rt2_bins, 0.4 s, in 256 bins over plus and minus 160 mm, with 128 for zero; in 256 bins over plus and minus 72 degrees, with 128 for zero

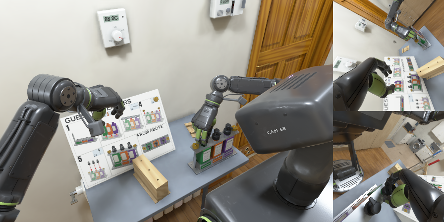R 402 -113 1055, 1 1 -100, -39 92 0, 24, tips 16 28 124, 24 66 125, 6 68 125, -10 43 56, -22 42 51. L 442 223 1268, 43 1 -90, -30 94 -14, 31, tips 15 -24 124, 24 -70 125, 6 -70 125, -10 -40 66, -21 -39 60. Base. Camera -63 295 1625, 73 -37 -58, -48 -87 -4

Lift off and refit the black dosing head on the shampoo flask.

0 128 128 125 128 128 128 231 128 132 126 128 126 128 128 127 128 128 128 128 128 128 128 128 128 128 128 128 128 171 128 128 128 128 128 128 128 128 128 128 128 128 128 128 128 128 128 128
